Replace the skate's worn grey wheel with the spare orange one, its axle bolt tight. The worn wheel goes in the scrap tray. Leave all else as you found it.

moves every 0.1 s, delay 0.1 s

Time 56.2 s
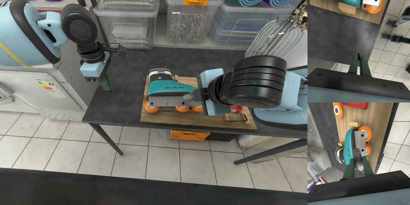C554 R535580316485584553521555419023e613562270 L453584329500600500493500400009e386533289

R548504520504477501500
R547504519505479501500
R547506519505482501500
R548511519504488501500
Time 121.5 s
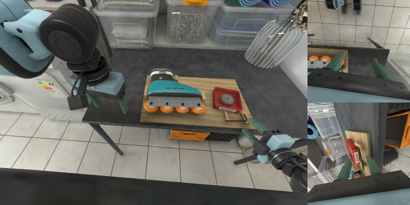C554 R592607302494538592502593462050e642543210 L464577301500600500403500524081e388524289

R520479498500500500500
R517482500
R512488501
R506494500e499497491
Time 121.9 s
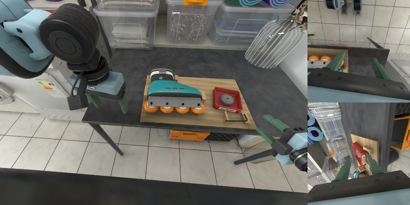C554 R600599301495537593502593463050e641533201 L464577301500600500403500524081e388524289

hold
hold
R500501500
hold
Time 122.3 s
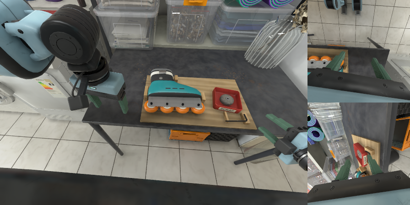C554 R601598301495537593502593463050e641533199 L464577302500600500403500524081e388524289

hold
hold
hold
hold
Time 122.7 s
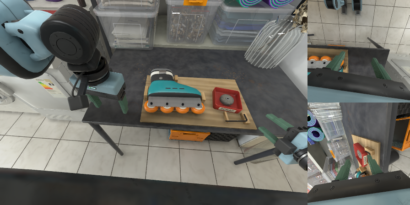C554 R601598301495537593502593463050e641533199 L464577302500600500403500524081e388524289

hold
hold
hold
hold
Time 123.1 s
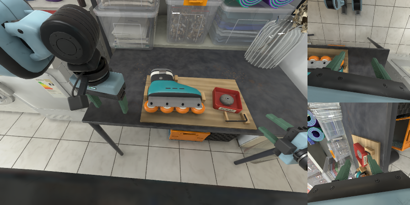C554 R601598301495537593502593463050e641533199 L464577302500600500403500524081e388524289

done
